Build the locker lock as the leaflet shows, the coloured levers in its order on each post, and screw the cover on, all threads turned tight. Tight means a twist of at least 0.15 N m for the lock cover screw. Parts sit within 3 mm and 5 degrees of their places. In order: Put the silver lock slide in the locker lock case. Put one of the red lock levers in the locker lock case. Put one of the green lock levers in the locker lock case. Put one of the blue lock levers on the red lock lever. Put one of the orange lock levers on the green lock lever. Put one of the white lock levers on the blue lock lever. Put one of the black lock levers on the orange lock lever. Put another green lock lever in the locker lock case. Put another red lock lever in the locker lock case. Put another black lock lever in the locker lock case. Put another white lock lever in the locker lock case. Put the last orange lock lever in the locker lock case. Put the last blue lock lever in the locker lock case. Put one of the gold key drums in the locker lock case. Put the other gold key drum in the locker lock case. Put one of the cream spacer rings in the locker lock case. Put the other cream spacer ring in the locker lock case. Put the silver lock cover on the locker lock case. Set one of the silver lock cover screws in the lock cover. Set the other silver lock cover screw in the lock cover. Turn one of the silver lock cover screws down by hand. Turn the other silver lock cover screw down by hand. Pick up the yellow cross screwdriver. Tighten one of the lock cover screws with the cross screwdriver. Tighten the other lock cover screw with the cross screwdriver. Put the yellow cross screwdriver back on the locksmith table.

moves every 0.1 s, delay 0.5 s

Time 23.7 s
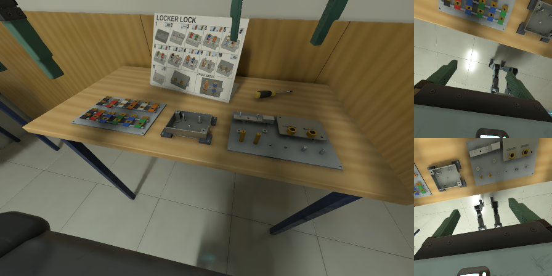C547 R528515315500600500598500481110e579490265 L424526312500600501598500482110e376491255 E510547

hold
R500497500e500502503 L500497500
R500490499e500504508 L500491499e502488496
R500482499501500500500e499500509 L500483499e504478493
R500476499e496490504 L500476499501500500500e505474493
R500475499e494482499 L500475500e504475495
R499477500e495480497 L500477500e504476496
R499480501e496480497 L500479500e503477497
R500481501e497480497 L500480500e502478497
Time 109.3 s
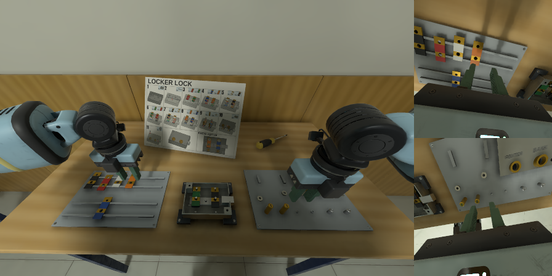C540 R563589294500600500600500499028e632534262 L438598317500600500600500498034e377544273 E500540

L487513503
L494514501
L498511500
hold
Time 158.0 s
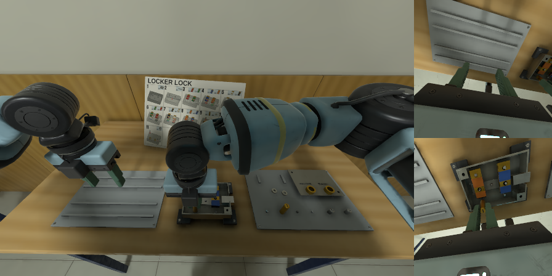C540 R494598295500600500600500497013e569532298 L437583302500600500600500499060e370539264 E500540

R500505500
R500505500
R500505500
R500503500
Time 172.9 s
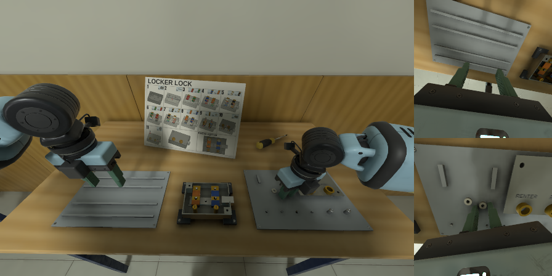C540 R567610307500600500597500525022e630541266 L437584302500600500600500499060e370539264 E500540

R500499500
R500490500500500500496
R499480500500500501505
R497474500
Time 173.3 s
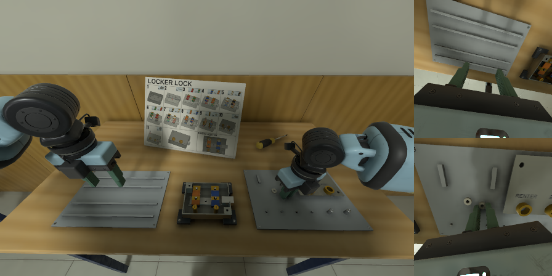C540 R567610307500600500597500525014e630541266 L437584302500600500600500499060e370539264 E500540

R493474500
R484480501500498500500e491488510
R475489501500496500500e484490517
R464496501500495500500e476493525
R455499501500494500500e468495530
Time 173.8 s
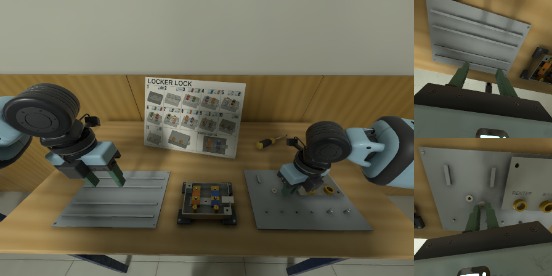C540 R567604307499600500597501525014e631540266 L437584302500600500600500499060e370539264 E500540

R451500501500493500500e464494531
R450500501500494500500
R450500501500494501500
R450500501500493501500
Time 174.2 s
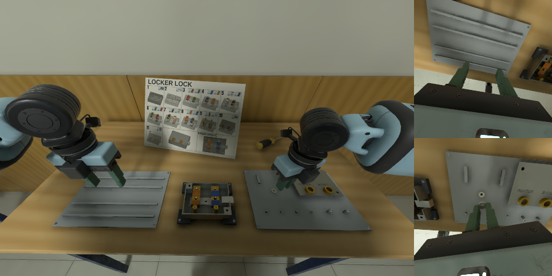C540 R558597308499600500596501529014e627536270 L437584302500600500600500499060e370539264 E500540

R450500501500493500500
R450500501500494500500e454497519
R451500501501494501500e455498515
R452499502501494501500e455498512
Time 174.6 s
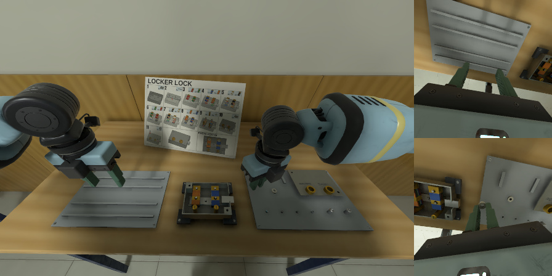C540 R534597308500600500592500539014e607533286 L437583302500600500600500499060e370539264 E500540

R459500501500494500500
R467500501500495500500
R477505500
R485509500500498501500
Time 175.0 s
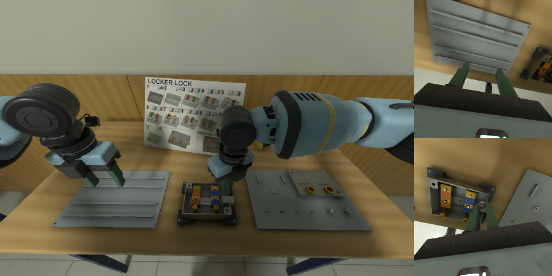C540 R515597309500600500588500547014e592533293 L437584302500600500600500499060e370539264 E500540

R492511500
R496511501
hold
R500502500
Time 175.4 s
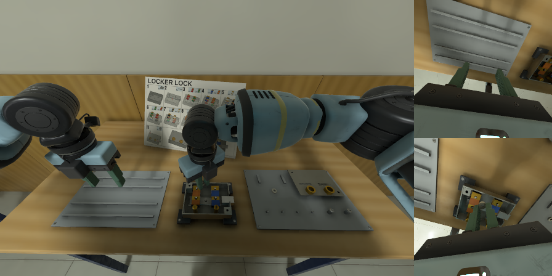C540 R498597310500600500584500554014e575533297 L437583302500600500600500499060e370539264 E500540

hold
hold
hold
hold
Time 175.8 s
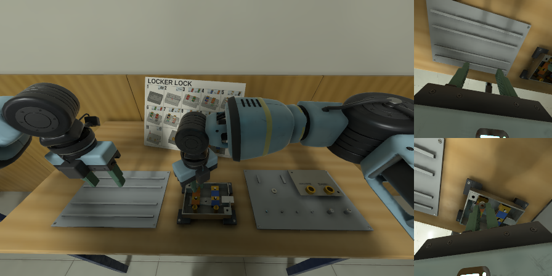C540 R495601310499600500584501555014e570536298 L437583302500600500600500499060e370539264 E500540

hold
R500501500
R500503500501500499500
R500505500
R500505500
R500505500
R500505500
hold
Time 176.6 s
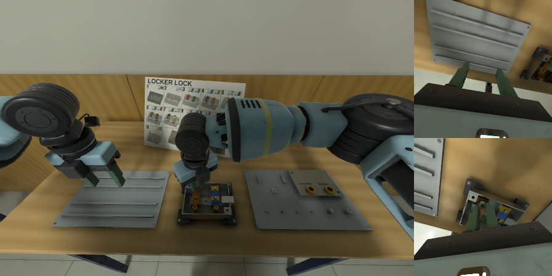C540 R495602310499600500584501555014e570536298 L437583302500600500600500499060e370539264 E500540

R500501500
hold
hold
R500501500500500500510
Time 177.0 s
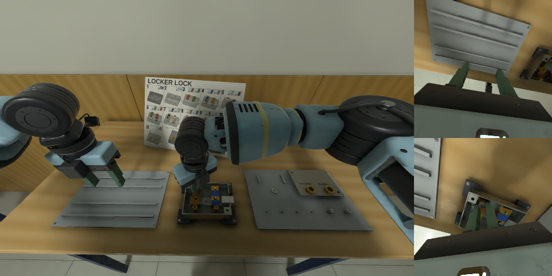C540 R495604310500600501584500555014e570537298 L437583302500600500600500499060e370539264 E500540

R500501500500500500505
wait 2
R501495500
R501487500
R504481500500501500511
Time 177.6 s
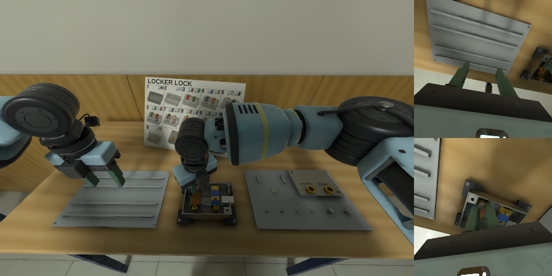C540 R495605310500600501584499555022e570537298 L437583302500600500600500499060e370539264 E500540

R509480500500502500500e511486497
R518485501500505500500e519487496
R528493501499508500500
R537499501499510500500
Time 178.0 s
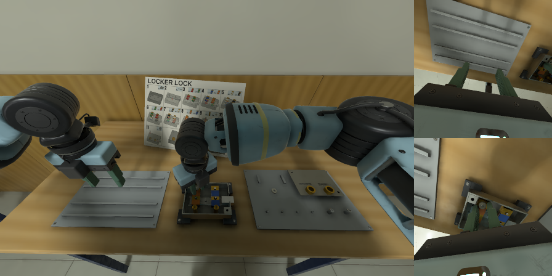C540 R495603310500600501584499555019e570536298 L437583302500600500600500499060e370539264 E500540

R544499502500512500500
R549500502500513500500
R551500501500513500500e546497483
R551500501500513500500
